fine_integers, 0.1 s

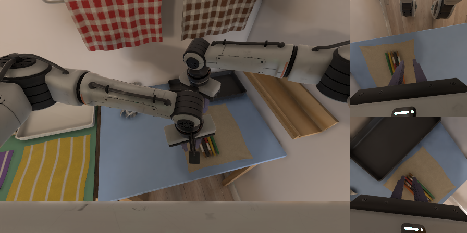R 522 -104 76, 8 -18 -98, -64 -77 9, 28. L 360 -56 65, 12 -12 -99, -23 96 -14, 30. Base. Head 0 56. Camera 141 0 573, 56 0 -83, 0 -100 0
52196,-10426,7619,28176,-10042,2020,2791,36004,-5571,6523,-3571,30126,-1960,2991,0,0,0,4,9758

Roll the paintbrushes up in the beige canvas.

51708,-9169,7528,29101,-7968,1562,2791,35615,-5492,6427,-3573,30209,-1685,2991,-7,0,-1,4,9758
